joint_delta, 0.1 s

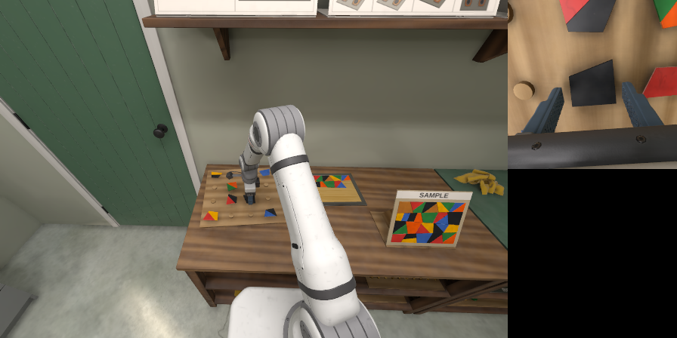R joints -20 50 98 0 33 -76, 587 191 820, 0 0 -100, 99 11 0, 67. Torso joints 533. Base. Camera 5 153 1568, 72 2 -70, 3 -100 0

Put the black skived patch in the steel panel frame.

R500513498500489500485 B500500500
